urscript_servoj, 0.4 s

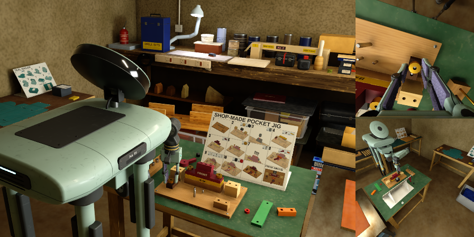R joints -72 102 71 144 68 91 89, 498 -15 899, 0 0 -100, -29 96 0, 33. Torso joints 618. Base. Camera -629 -658 1691, 82 45 -36, 49 -87 2
servoj([-1.2522, 1.7794, 1.2348, 2.5062, 1.1823, 1.5946, 1.5555])
rq_move(185)
set_torso([0.618])
set_base([0.000, 0.000, 0.0000])

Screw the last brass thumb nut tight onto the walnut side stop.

servoj([-1.2962, 1.8898, 1.2612, 2.5058, 1.1401, 1.4851, 0.7500])
set_base([0.000, 0.000, -0.0003])
